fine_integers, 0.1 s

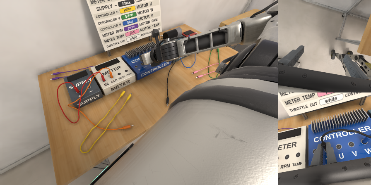R 439 -399 99, 75 -13 -64, -17 -99 0, 11. L 294 429 216, 20 -3 -98, -15 -99 0, 110. Base. Head -43 54. Camera 93 -49 480, 43 -39 -81, -68 -73 0
43931,-39933,9882,27784,-2375,12932,1064,29410,42870,21604,31000,-2283,3101,11000,0,0,0,-7451,9494

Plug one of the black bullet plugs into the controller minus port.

43923,-39946,9914,27784,-2385,12918,0,29410,42865,21607,31003,-2285,3098,11000,-1,3,3,-7446,9492
